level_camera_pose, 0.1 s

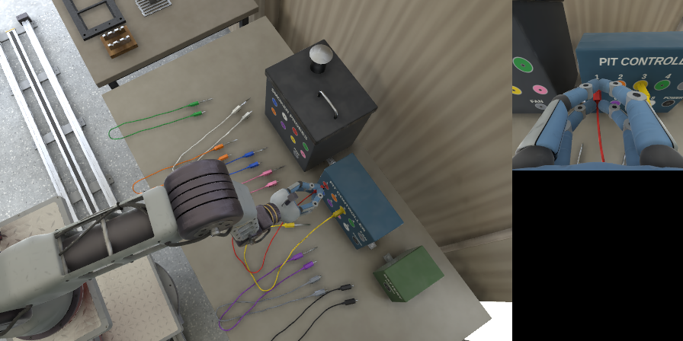R 171 1039 291, 80 34 49, 52 -1 -85, 0, tips 18 -3 148, 18 8 148, -18 8 147, -18 -10 147. Base. Camera 1175, 0 95 32, 100 0 0
R543760323580534549552499415000t500500500i500500500m500500500r500500500 B500500500

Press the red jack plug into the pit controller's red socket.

Rt500512494i500482491m500484493r500517492
